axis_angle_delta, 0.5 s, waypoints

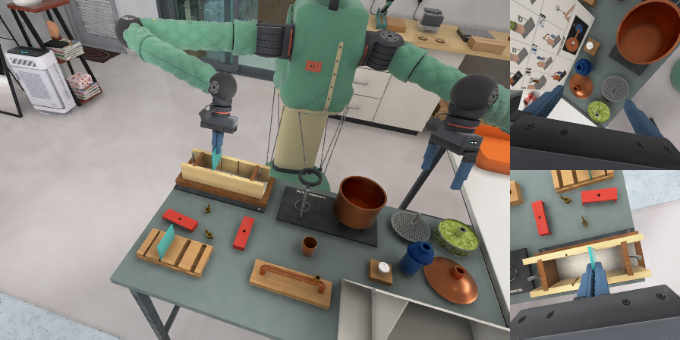R 598 -378 919, 34 -7 -94, -20 -98 0, 3. L 756 247 1043, 34 -2 -94, -94 -11 -34, 110. Base. Camera 1319 -223 1525, -73 -2 -69, -8 99 6

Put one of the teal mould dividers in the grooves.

right position: 0.0 0.0 -3.7; rotation: -0.06 1.00 -0.06 0.1; gripper: 0.0
left rotation: -0.98 0.20 0.00 0.1
base: 0.0 0.0 0.0
